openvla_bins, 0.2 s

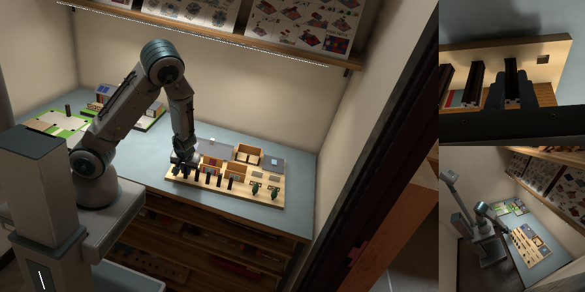R -140 105 1253, -6 57 82, -97 -24 9, 15. Base. Camera 854, 15 -82 -55

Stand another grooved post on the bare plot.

130 122 124 128 128 128 0 128 128 128
